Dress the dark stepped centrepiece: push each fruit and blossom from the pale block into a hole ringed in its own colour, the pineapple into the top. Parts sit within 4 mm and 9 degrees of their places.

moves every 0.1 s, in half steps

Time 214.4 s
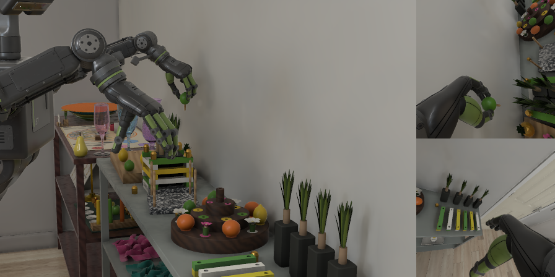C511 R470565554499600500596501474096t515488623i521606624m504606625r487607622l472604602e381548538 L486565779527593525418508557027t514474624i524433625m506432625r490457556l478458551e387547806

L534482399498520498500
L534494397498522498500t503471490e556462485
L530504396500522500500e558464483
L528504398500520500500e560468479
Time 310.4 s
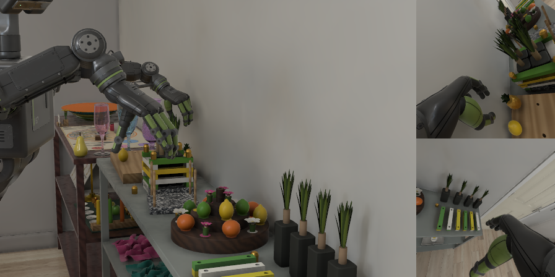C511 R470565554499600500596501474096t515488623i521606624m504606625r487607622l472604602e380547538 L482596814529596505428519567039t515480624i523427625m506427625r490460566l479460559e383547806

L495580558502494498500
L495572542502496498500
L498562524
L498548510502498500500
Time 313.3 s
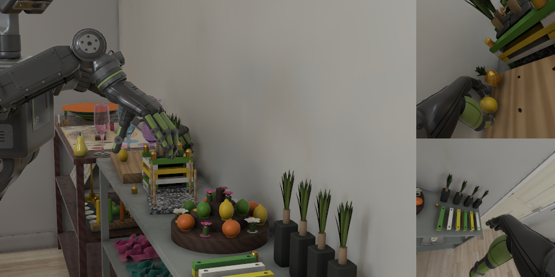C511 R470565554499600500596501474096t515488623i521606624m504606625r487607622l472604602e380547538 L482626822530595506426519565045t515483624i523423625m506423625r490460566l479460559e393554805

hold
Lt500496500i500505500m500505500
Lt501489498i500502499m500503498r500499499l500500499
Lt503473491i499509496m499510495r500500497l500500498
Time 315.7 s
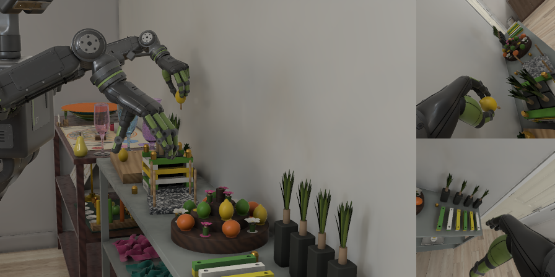C511 R470565554499600500596501474096t515488623i521606624m504606625r487607622l472604602e381547538 L481563785531595499443519580029t515475624i524432625m507430625r490457556l478458551e385546806

L485442414500516500500t502476493m499512496
L490466404500518500500
L496488394498518500500
L502506394498518500500
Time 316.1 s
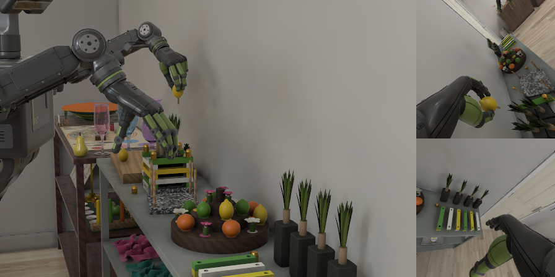C511 R470565554499600500596501474096t515488623i521606624m504606625r487607622l472604602e381547538 L480557766530595496452518586029t515475624i524432625m506430625r490457556l478458551e391547805

L506516396498518500500
L508522396498520500500e548504489
Re500500500 L510526396500520500500e554504487
L512530398500522500500e560506483
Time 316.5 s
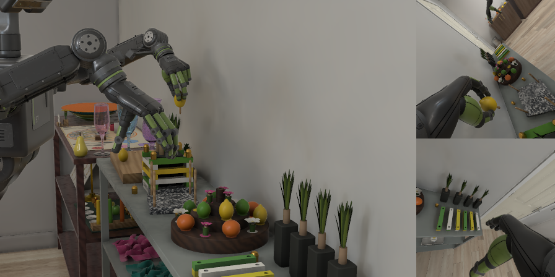C511 R470565554499600500596501474096t515488623i521606624m504606625r487607622l472604602e380546538 L482563741529595492467518593029t515475624i524432625m506430625r490457556l478458551e401548803

L512532398500522500500
L514530400498522498500t502475491i498511497
L514532400498522498500t502477493i498510498
L514534400498524500500
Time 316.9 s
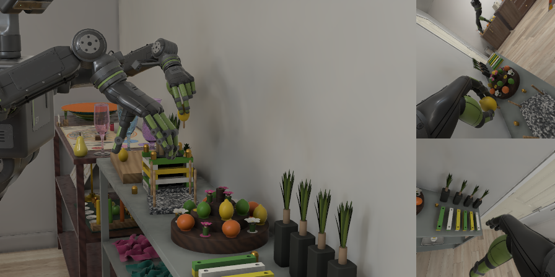C511 R470565554499600500596501474096t515488623i521606624m504606625r487607622l472604602e381547538 L486570719527595486483519597029t515474624i524431625m506430625r490457556l478458551e416551797

L514536402500526500500t502477492
L514536402500526500500e571518447
L514536402498526498500e569518441
L516538404498526498500e565520437
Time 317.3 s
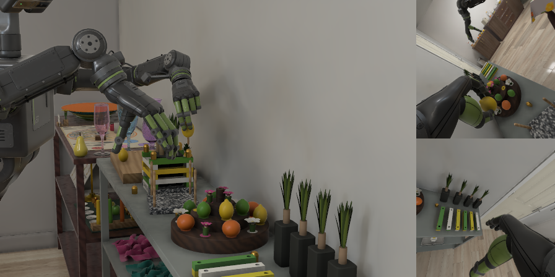C511 R470565554499600500596501474096t515488623i521606624m504606625r487607622l472604602e380546538 L490578697524595481502519598029t515474624i524431625m506430625r490457556l478458551e432555786

L514542406500528500500t501478493m500511496e565526427
L516540406500528500500t501476492i498511496m500512495e561522421
L516544406498528498500t502472491i498513496m500514495
L516546408498530498500t501475492i499511497m500512495
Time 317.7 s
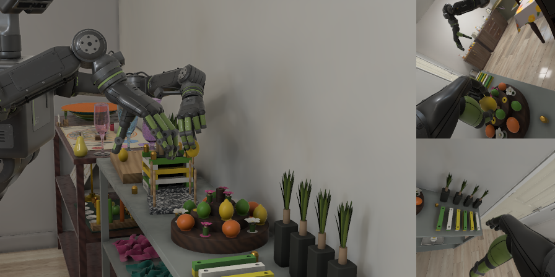C511 R470565554499600500596501474096t515488623i521606624m504606625r487607622l472604602e380547538 L494588676519595476523519595029t515474624i523432625m506430625r490457556l478458551e445560769

L514548412500530500500t502470489i499514496m500515494
L513550418500530500500t503467487i498515495m500516493
L511552430500526498500t503466486i498516495m500517493
L507548450498518498500
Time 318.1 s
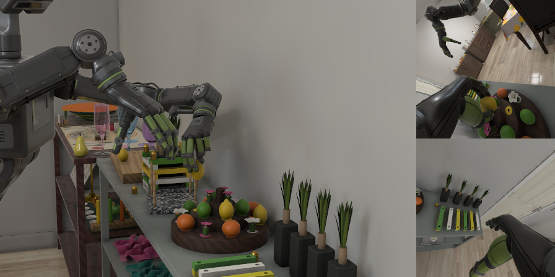C511 R470565554499600500596501474096t515488623i521606624m504606625r487607622l472604602e380547538 L497598660514595474541519589028t515474624i524432625m506431625r490457556l478458551e453566748

L504542472t503469488i498514496m499515494e507514462
L500534490t502473490i498512497m499513495r500500499
L498524500500500498500t501477493i498509498m499511496
L498518502t501479494
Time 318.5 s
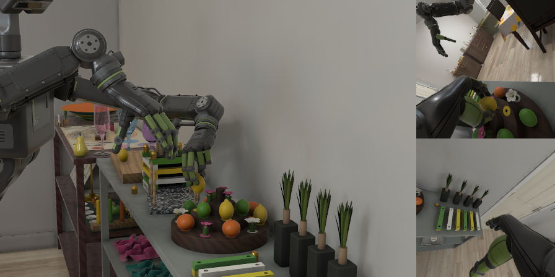C511 R470565554499600500596501474096t515488623i521606624m504606625r487607622l472604602e380547538 L497606656514595473544519588028t515474624i524432625m506430625r490457556l478458551e454569744

L498510502
Lm500511497
hold
L498498502t502477493
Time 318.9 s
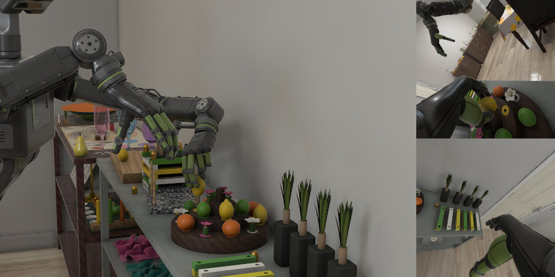C511 R470565554499600500596501474096t515488623i521606624m504606625r487607622l472604602e380547538 L497608656514595473544519588029t515474624i524432625m506430625r490457556l478458551e454570744

Lm500512496
hold
hold
L498498504
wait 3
L498500504
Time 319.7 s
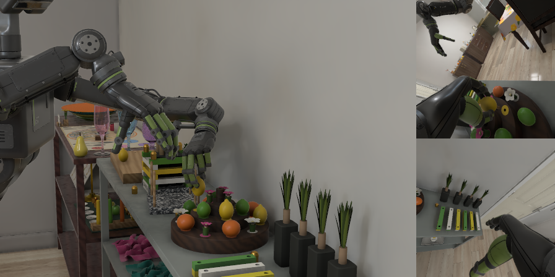C511 R470565554499600500596501474096t515488623i521606624m504606625r487607622l472604602e380547538 L497608657514595473544519588029t515474624i524432625m506430625r490457556l478458551e454570744

L498504506
L498506506
L498508504
L498510504
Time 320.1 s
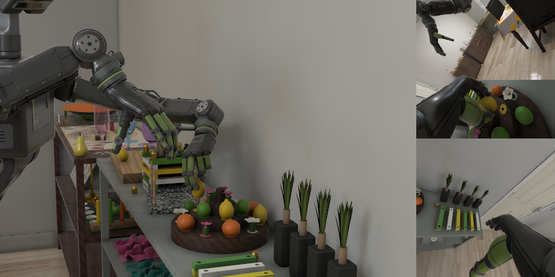C511 R470565554499600500596501474096t515488623i521606624m504606625r487607622l472604602e380547538 L497610657514595473544519588029t515474624i524432625m506430625r490457556l478458551e453571744

L496510504
L498508502
L498510502
L498510502
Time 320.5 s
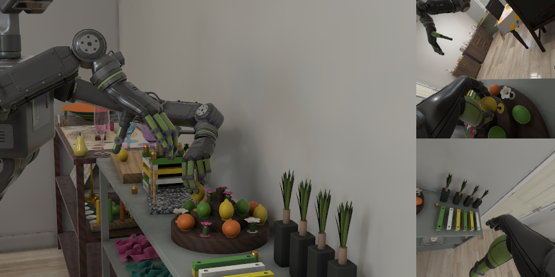C511 R470565554499600500596501474096t515488623i521606624m504606625r487607622l472604602e380547538 L497613657514595473544519588029t515474624i524432625m506430625r490457556l478458551e453573744

L498510502
L498508500
L498508500
L498510500
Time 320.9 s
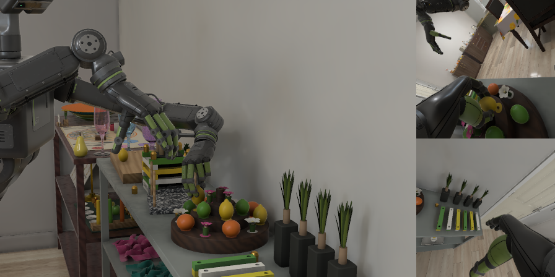C511 R470565554499600500596501474096t515488623i521606624m504606625r487607622l472604602e380547538 L497615657514595473544519588029t515474624i524432625m506430625r490457556l478458551e453574744

L498512500t502475491i498511497m500513495
L498512502t503471489i498513496m500515494
L498512502t503468488i498515496m500516494
L498512502t504466486i498516495m500518493
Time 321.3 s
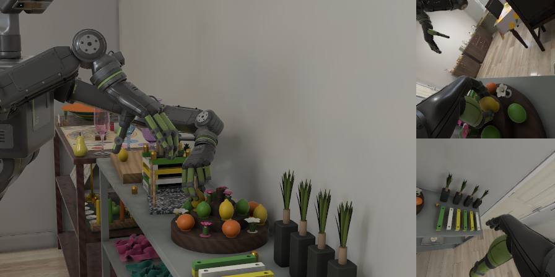C511 R470565554499600500596501474096t515488623i521606624m504606625r487607622l472604602e380547538 L497617657514595473544519588028t515474624i524432625m507430625r490457556l478458551e452575743

L498510500
L498510502m499517493
L498510502t503468487
L498512502
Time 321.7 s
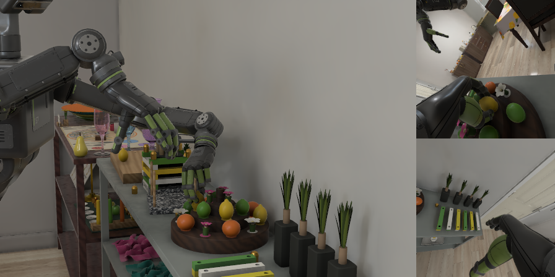C511 R469565554499600500596501474096t515488623i521606624m504606625r487607622l472604602e380547538 L497618657514595472544519588028t514474624i524432625m506430625r490457556l478458551e452576743

L498498502t503471489i498514496m500516494
hold
Lt504470489
hold
hold
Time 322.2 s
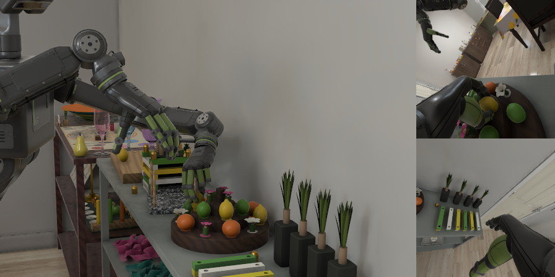C511 R470565554499600500596501474096t515488623i521606624m504606625r487607622l472604602e380547538 L497618657514595473544519588028t515474624i524432625m507430625r490457556l478458551e452576743

hold
L498498502t502480494i498509498m499510497
L498498502500498500500t500495499i500502499m500503499
Lt500501500i500499500m500499500
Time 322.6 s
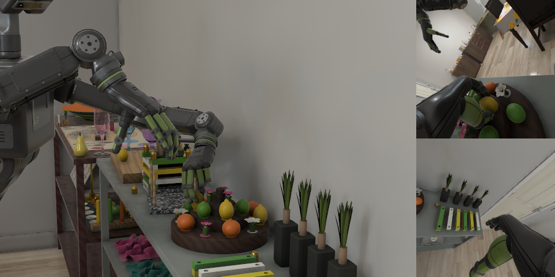C511 R470565554499600500596501474096t515488623i521606624m504606625r487607622l472604602e380547538 L497618657514595473544518588029t515475624i524431625m507430625r490457556l478458551e452576743

Lt500503500i500496500m501497500
Lt500508500i500493500m500494500r500501501l500500501
L498496502t501509500i500491500m500491500r500502504l500502504
L498488502i500495500m499495500l500501503
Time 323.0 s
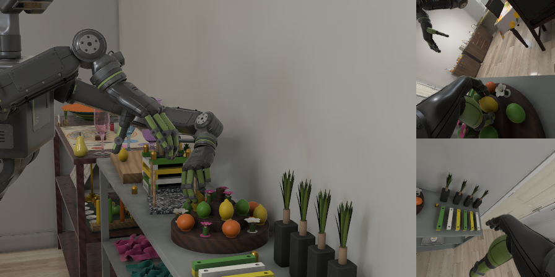C511 R470565554499600500596501474096t515488623i521606624m504606625r487607622l472604602e380547538 L497618657514595473543518588043t515482624i524424625m507423625r490458557l478459552e452576743

L498476502t500502500m499499500r500501507l500501504
L500464502r500501505
L498454504m500502500r500500504l501502504
L488446520500494502500r500500502
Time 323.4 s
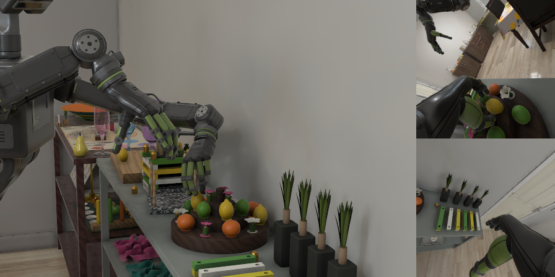C511 R470565554499600500596501474096t515488623i521606624m504606625r487607622l472604602e380547538 L497613657514595473543518588047t515484624i524422625m506422625r490460563l478460556e453573744

L477440540500488502500r500500502l501501503
L463448565500482502500e479476586
L451460585500476504500
L444470599502474504500
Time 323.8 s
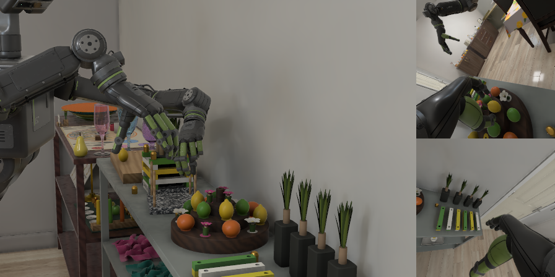C511 R470565554499600500596501474096t515488623i521606624m504606625r487607622l472604602e380547538 L490601670516596476531519593046t515484624i524423625m506423625r490460566l479461559e447569762

L444480599502474504500
L444486597502474504500
L444490597502476504500
L444490599502476504500e412472589
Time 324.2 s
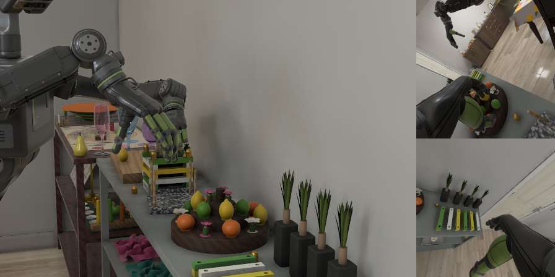C511 R470565554499600500596501474096t515488623i521606624m504606625r487607622l472604602e380547538 L478598691518596480512518598046t515484624i524423625m506423625r490460566l479461559e432566784

L444494599502476504500
L444496599502476504500
L446496599502476504500
L446498601502476504500
